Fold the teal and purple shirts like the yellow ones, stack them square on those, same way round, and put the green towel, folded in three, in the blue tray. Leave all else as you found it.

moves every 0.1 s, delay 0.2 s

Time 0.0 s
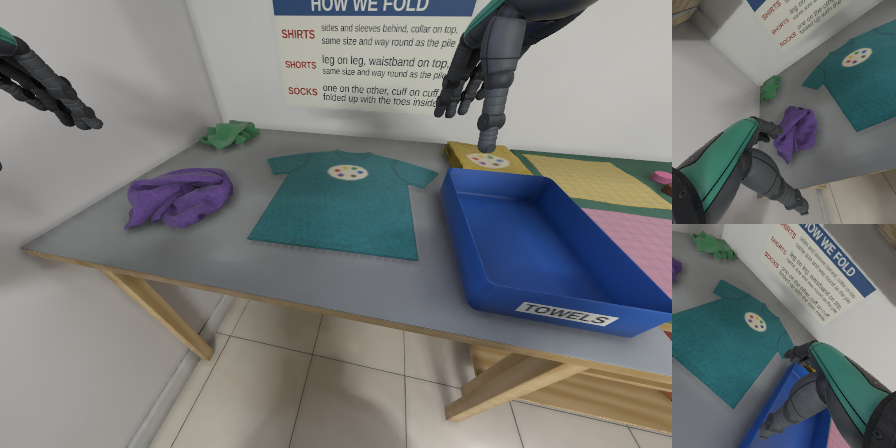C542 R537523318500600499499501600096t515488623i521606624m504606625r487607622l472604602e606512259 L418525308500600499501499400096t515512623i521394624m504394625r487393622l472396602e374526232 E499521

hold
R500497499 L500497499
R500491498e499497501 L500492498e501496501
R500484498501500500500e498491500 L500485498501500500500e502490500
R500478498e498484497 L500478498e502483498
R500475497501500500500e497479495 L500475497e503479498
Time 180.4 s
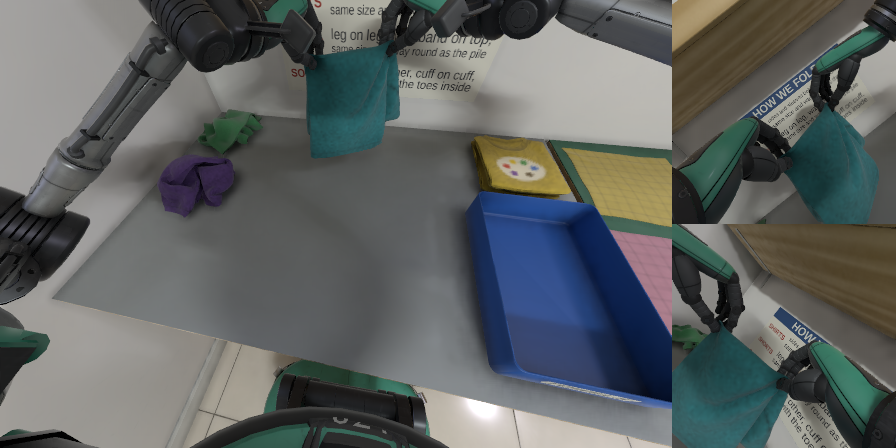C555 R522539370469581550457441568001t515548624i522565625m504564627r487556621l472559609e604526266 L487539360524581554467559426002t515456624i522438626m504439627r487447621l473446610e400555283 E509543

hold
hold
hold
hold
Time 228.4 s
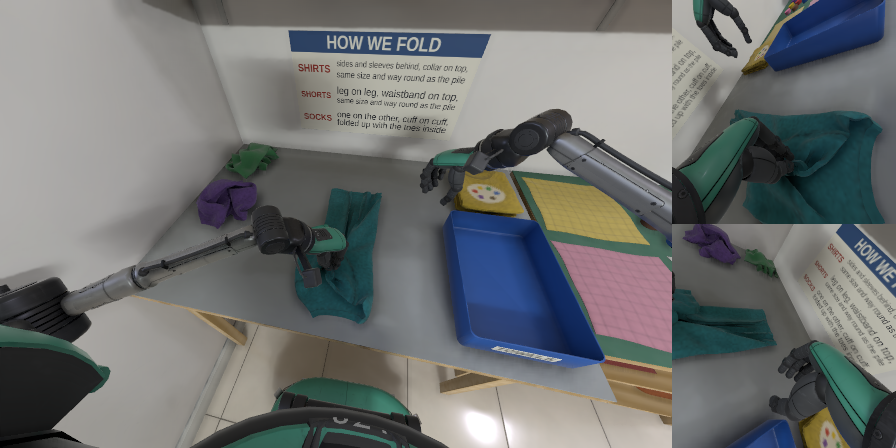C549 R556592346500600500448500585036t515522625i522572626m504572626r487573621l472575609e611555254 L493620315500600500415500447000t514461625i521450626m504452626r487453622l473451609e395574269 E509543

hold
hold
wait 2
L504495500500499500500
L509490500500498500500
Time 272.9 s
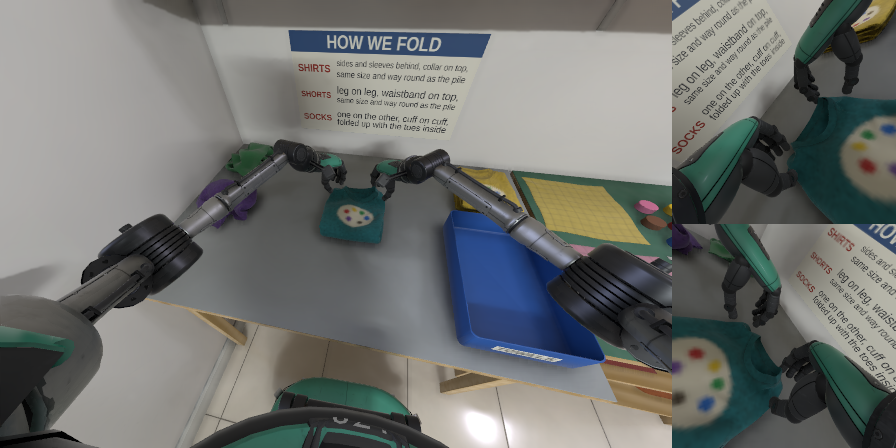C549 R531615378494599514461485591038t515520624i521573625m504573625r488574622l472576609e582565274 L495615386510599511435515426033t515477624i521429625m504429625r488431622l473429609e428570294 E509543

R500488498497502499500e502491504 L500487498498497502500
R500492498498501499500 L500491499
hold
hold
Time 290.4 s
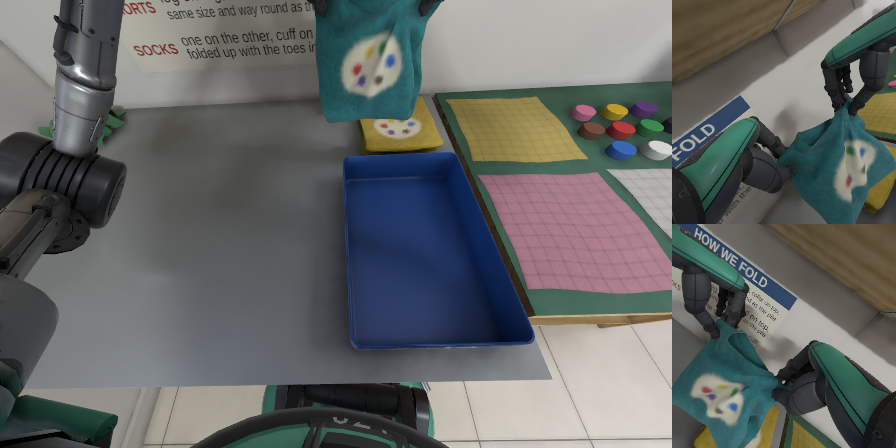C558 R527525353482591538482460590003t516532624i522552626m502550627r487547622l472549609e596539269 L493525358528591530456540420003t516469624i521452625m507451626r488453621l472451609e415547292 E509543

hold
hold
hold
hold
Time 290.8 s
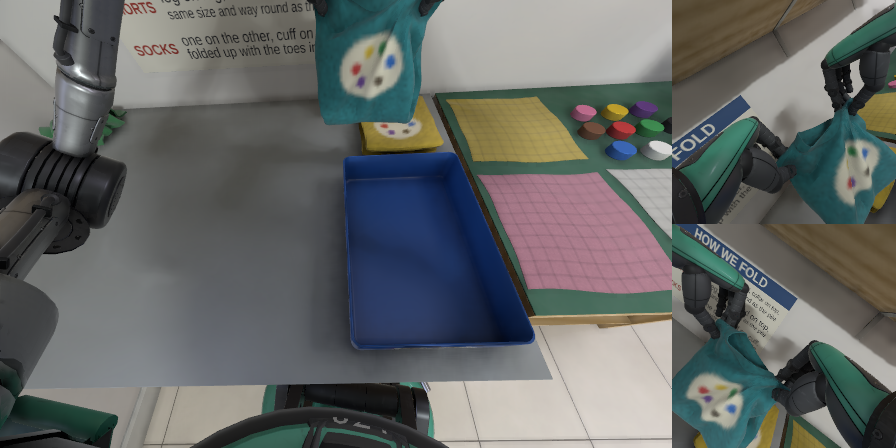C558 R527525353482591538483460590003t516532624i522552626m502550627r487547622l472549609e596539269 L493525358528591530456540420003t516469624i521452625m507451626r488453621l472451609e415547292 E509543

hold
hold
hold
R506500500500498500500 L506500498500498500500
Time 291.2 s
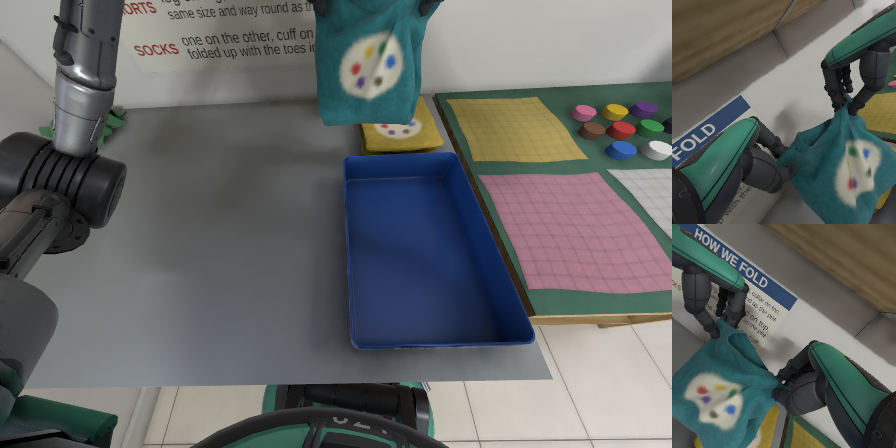C558 R527525353482591538483460590003t516532624i522552626m502550627r487547622l472549609e596539269 L493525358528591530456540420003t516469624i521452625m507451626r488453621l472451609e415547292 E509543

R513499501500496500500 L512499495500496500500
R522499502500493500500 L521499492500493500500
R527499503500490500500 L526499490501491500500
R530499503500489500500 L529499489501489500500
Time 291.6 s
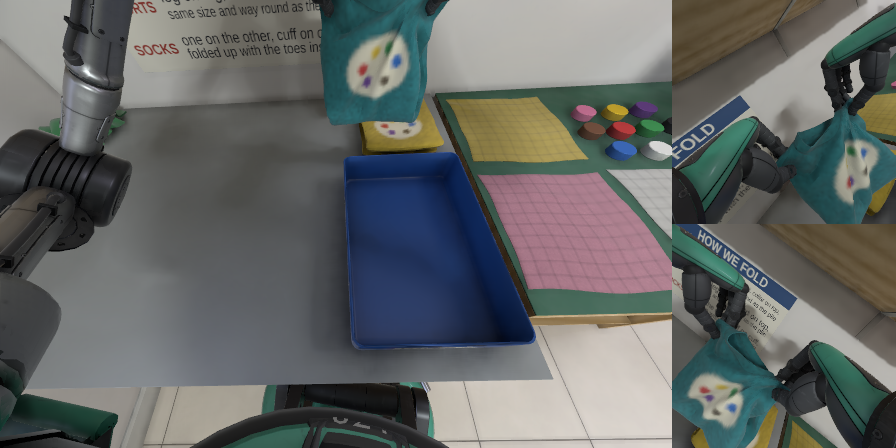C558 R532525353480591536478460589003t516532624i522552626m502550627r487547622l472549609e599539267 L497525357527591531460540417003t516469624i521452625m507451627r488453621l472451609e418547294 E509543

R529498503500490500500 L528498489501489499500
R524498502501492500500 L523498491500491499500
R518498501501494501500 L517499493500494500500
R509499500 L509499496500497500500
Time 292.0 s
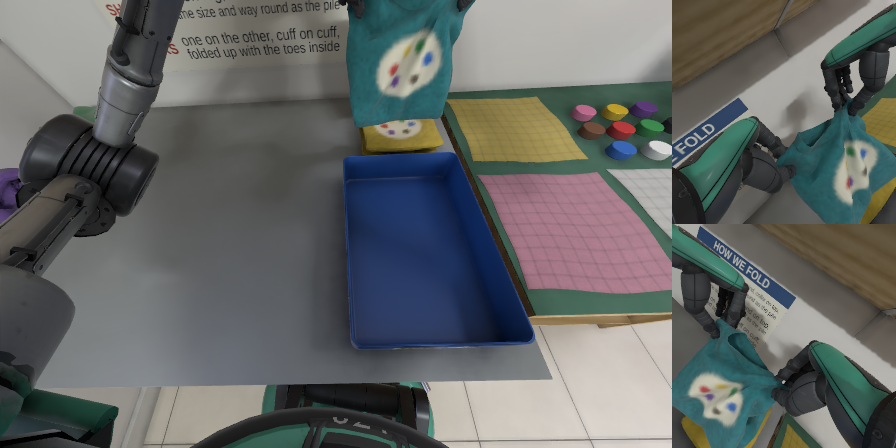C558 R543525355476591534466459585003t517532624i522552626m502550627r487547622l472549609e603541263 L508525353523591535472541413003t516469624i521452625m507451627r488453621l472451609e427545297 E509543

R503499500
hold
hold
hold
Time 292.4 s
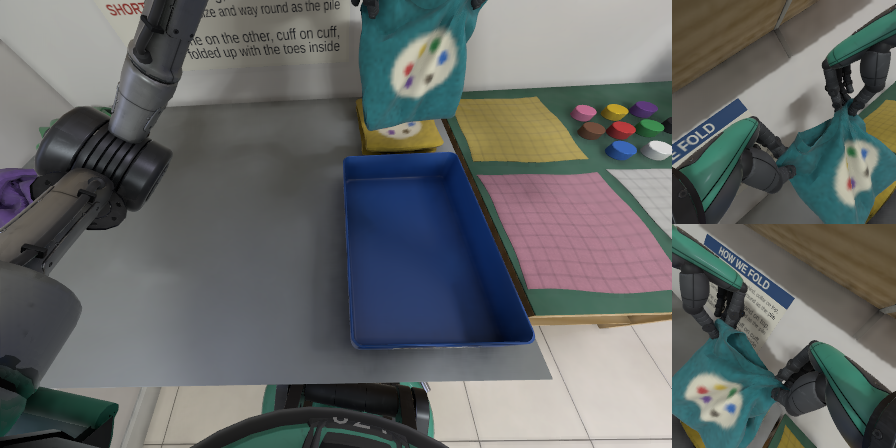C558 R545525355474591533464459584003t517532624i522552626m502550627r487547622l472549609e604541262 L510525352522591536475541412003t516469624i521452625m507451627r488453621l472451609e429544298 E509543

R500499500500499500500
hold
L500500500
L501500500
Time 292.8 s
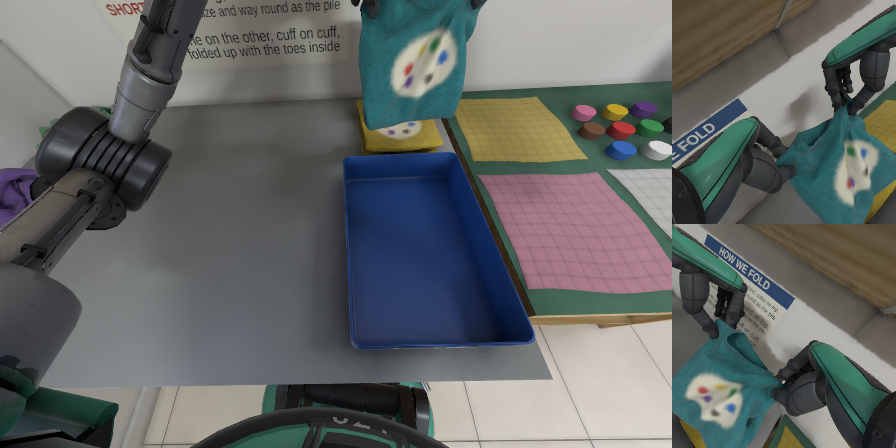C558 R545525355474591533463459583003t517532624i522552626m502550627r487547622l472549609e604541262 L510525352522591536475541412003t516469624i521452625m507451627r488453621l472451609e429544298 E509543

hold
hold
hold
hold
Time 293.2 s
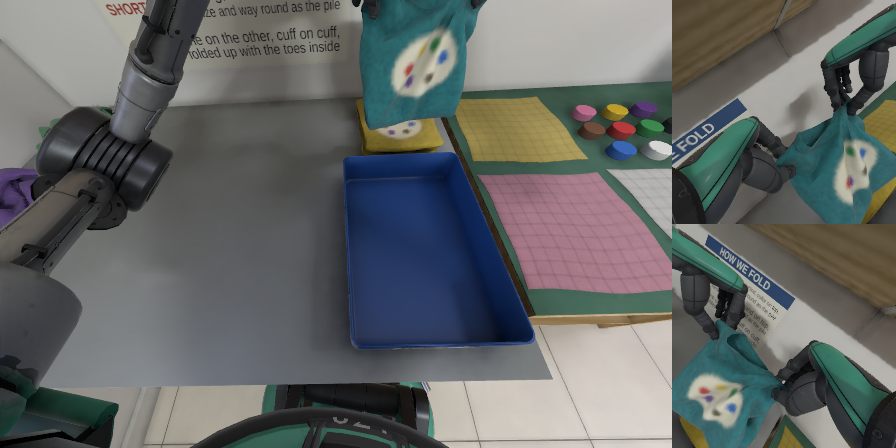C558 R545525355474591533463459583003t517532624i522552626m502550627r487547622l472549609e604541262 L511525352522591536475541412003t516469624i521452625m507451627r488453621l472451609e429545298 E509543

hold
hold
hold
hold
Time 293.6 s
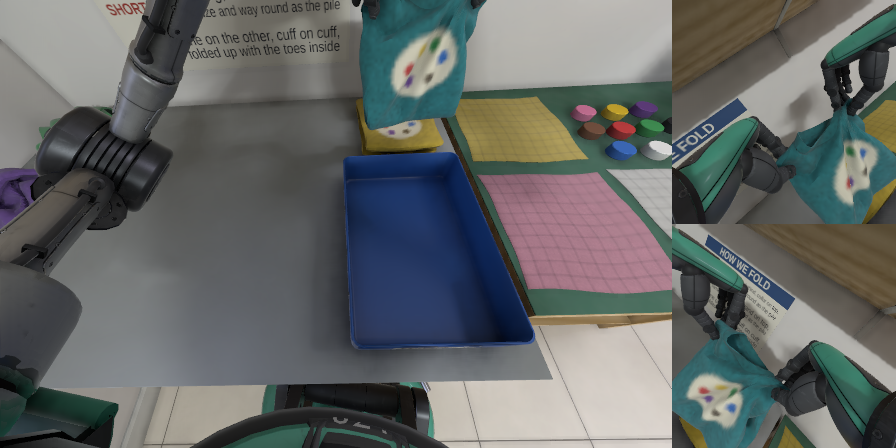C558 R545525355474591533463459583003t517532624i522552626m502550627r487547622l472549609e604541262 L511525352522591536475541412003t516469624i521452625m507451627r488453621l472451609e429544298 E509543

hold
hold
R501505500 L501504501
R503510501499500499500 L503510501
R506518502 L506518502499500501500
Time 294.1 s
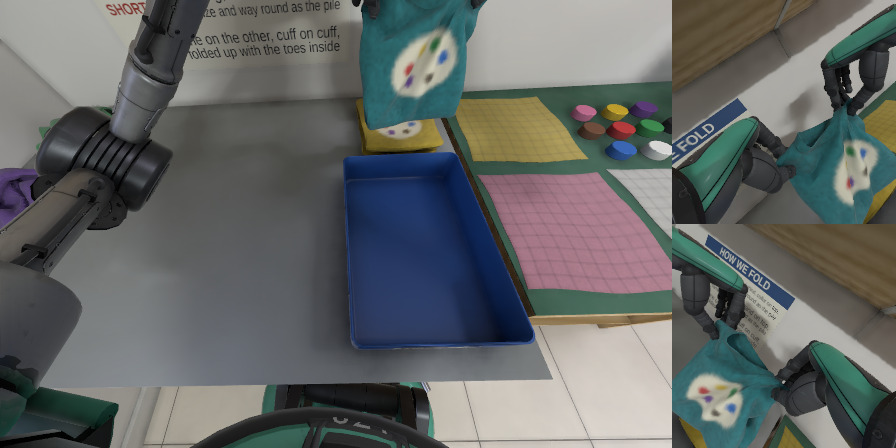C558 R545525355474591533463459583003t517532624i522552626m502550627r487547622l472549609e604541262 L511525353522591536475541412003t516469624i521452625m507451627r488453621l472451609e429545298 E509543

R508522503498500499500 L508522503498500501500
R508525504 L508524504
R507524504498500500500 L507524504499500500500
R504524505498500499500 L504524505498500500500
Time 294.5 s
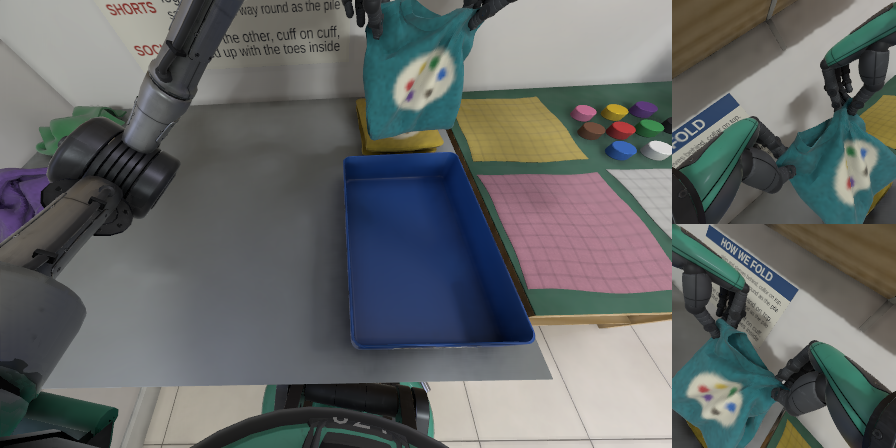C558 R548534356475592531462461584003t517532624i522552626m502550627r487547622l472549609e605544260 L513534354521592534474539411003t516469624i521452625m507451627r488453621l472451609e430548297 E509543

R502523506 L502524506498500500500e497507497
R500523509498500499500 L500523509498500501500
R499523511498500499500 L499523511498500501500
R499522514498501499500e494502505 L499522513497500501500
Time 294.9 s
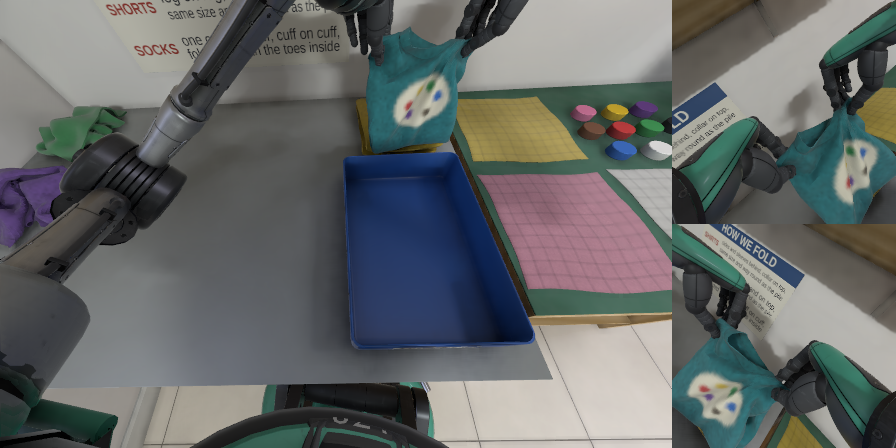C558 R549543359476593529462464585003t517532624i522552626m502550627r487547622l472549609e605548259 L515543356520593532474536411003t516469624i521452625m507451627r488453621l472451609e429552296 E509543

R498521515498501499500 L499521514
R499519516498500498500 L499519516498500500500
R498519516497500498500 L499520517497500501500
R499518518497500499500 L499518518497500501500
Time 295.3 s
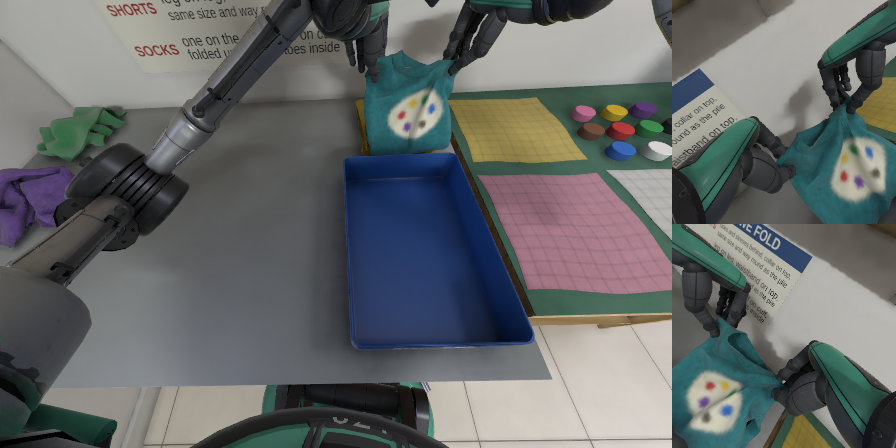C558 R549553365477594526462467586003t517532624i522552626m502550627r487547622l472549609e601549262 L514553362519594529474533409003t516469624i521452625m507451627r488453621l472451609e429555295 E509543

R498518519498500499500 L499518518498500501500
R499518519498500499500 L499518518498500500500
R498518518498500499500 L499518518497500500500
R499518518498501499500 L499518518497500501500
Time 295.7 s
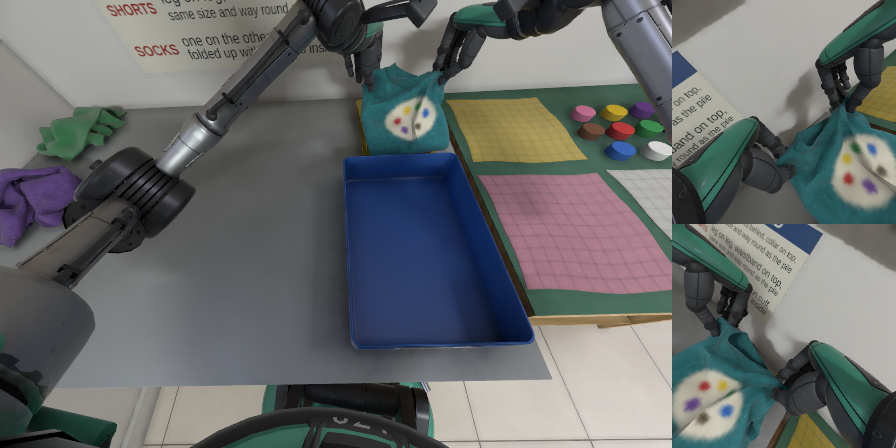C558 R548560372479595522461471587003t517532624i522552626m502550627r487547622l472549609e596549266 L514560369518595525473529408003t516469624i521452625m507451627r488453621l472451609e431556295 E509543

R499519517498501499500 L499519518498500501500
R499519517498500498500 L499519517498500501500
R498518517498500498500 L499518516498500500500
R498515514498500499500 L499514514498500500500
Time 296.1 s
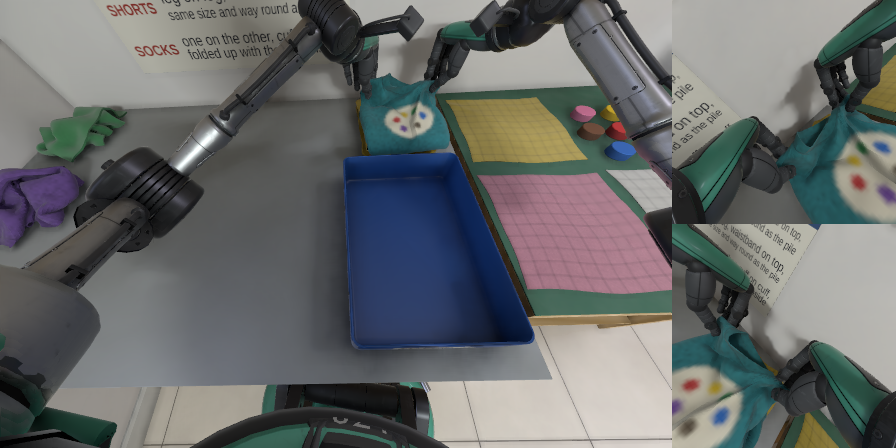C558 R548568379480596518461475589003t517532624i522552626m502550627r487547622l472549609e589549271 L513568377517596521473525407003t516469624i521452625m507451626r488453621l472451609e435556295 E509543

R499511510 L499511510
R500505505 L500505505
L500502501
R501499500500501499500
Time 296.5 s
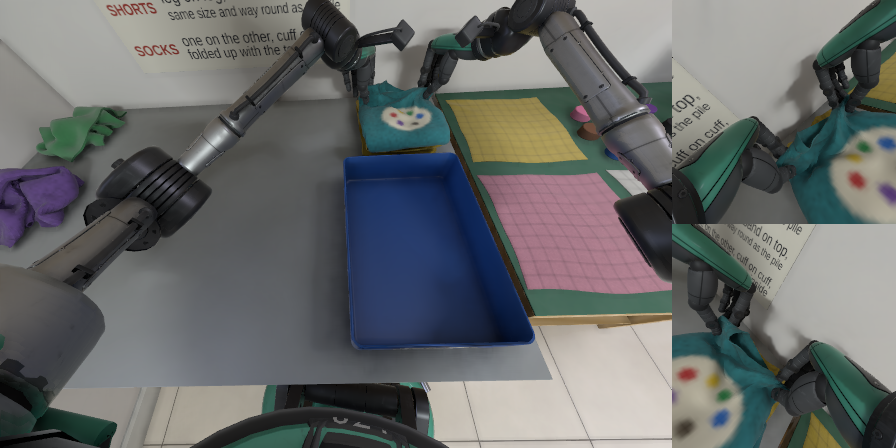C558 R547573383481597516460477589003t517532624i522552626m502550627r487547622l472549609e584548274 L513573381517597519473523407003t516469624i521452625m507451626r488453621l472451609e437556295 E509543

hold
hold
hold
hold
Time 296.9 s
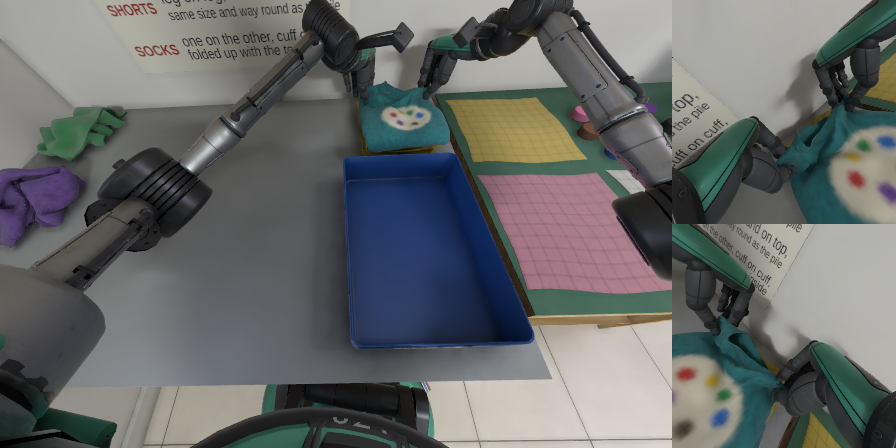C558 R547573383482597517461477589003t517532624i522552626m502550627r487547622l472549609e584548274 L513573381517597519473523407003t516469624i521452625m507451626r488453621l472451609e437556295 E509543

hold
R501499500
L500500500499500501500
hold
L500499500500500500500
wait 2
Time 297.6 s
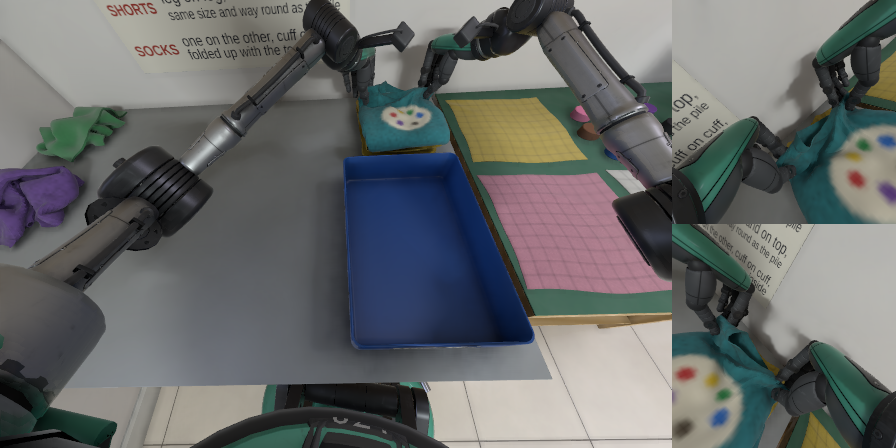C558 R548573383482597517461477589003t517532624i522552626m502550627r487547622l472549609e584548274 L513573381516597518473522406003t516469624i521452625m507451626r488453621l472451609e437556295 E509543

hold
R500501501 L500502501
R500503502 L500504502
R500506504499500500500 L499506504499500500500
R500508506 L499507506
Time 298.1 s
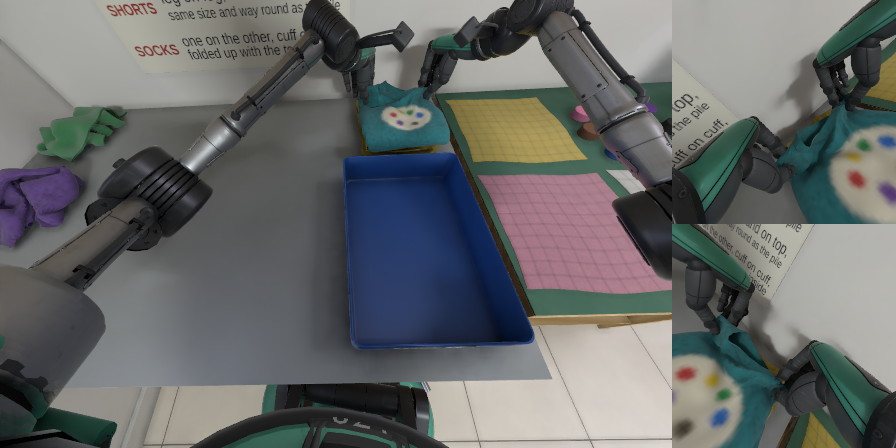C558 R548573384482597517461477589003t517532624i522552626m502550627r487547622l472549609e584548274 L513574381517597519473523406003t516469624i521452625m507451626r488453621l472451609e437556295 E509543

R499508507 L499508507499500501500
R500508507499500499500 L499509506
R500507505 L499508505
R500506504 L499507504
